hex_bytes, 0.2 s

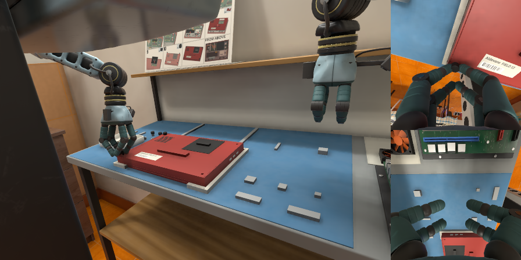R 258 144 410, 0 100 1, -57 0 -82, 30, tips 19 -23 109, 19 23 109, -19 23 109, -19 -23 109. L -254 219 577, -6 97 -24, 97 0 -25, 7, tips 19 12 130, 19 -11 131, -19 -6 130, -19 5 130. Base. Camera 1073, -3 30 95, 99 11 0

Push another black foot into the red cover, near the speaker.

800800800800800800BB8800800800800800800800800800800800800801802810800800800EB680086381B80076983A80077183A80089183B800800800
